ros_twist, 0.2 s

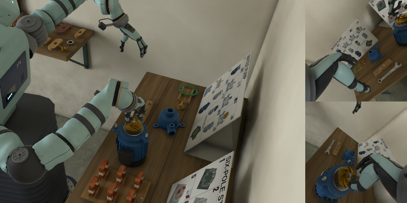R 550 -65 203, -1 0 -100, 56 83 0, 11, tips 15 23 90, 15 56 91, 5 37 63. L 482 237 266, 0 1 -100, -99 14 0, 72, tips 13 3 104, 20 -82 105, 5 -82 105. Base. Camera 654 -786 938, -5 74 -67, 99 14 8

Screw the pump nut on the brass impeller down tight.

right_twist: {linear: {x: -0.004, y: 0.003, z: -0.027}, angular: {x: 0.00, y: 0.00, z: 0.00}}
right_gripper: {position: 0.011}
right_thumb: {thumb_x: 0.000, thumb_y: 0.000, thumb_z: 0.000}
right_index: {index_x: 0.000, index_y: 0.000, index_z: 0.000}
right_middle: {middle_x: 0.000, middle_y: 0.000, middle_z: 0.000}
left_twist: {linear: {x: 0.000, y: 0.000, z: 0.000}, angular: {x: 0.00, y: 0.00, z: 0.00}}
left_gripper: {position: 0.072}
left_thumb: {thumb_x: 0.000, thumb_y: 0.000, thumb_z: 0.000}
left_index: {index_x: 0.000, index_y: 0.000, index_z: 0.000}
left_middle: {middle_x: 0.000, middle_y: 0.000, middle_z: 0.000}
cmd_vel: {linear: {x: 0.000, y: 0.000}, angular: {z: 0.00}}
